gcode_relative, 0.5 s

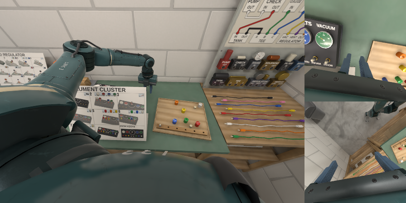R 314 -475 445, 0 0 -100, 0 100 0, 110. L 543 340 109, 0 0 -100, 31 -95 0, 25. Base. Head 31 47. Camera 98 41 580, 58 35 -73, 52 -86 0

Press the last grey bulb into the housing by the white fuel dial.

T2 G91 G1 X-64.2 Y-98.1 Z-10.9 A0.3 B0.5 C-30.5 S25.4
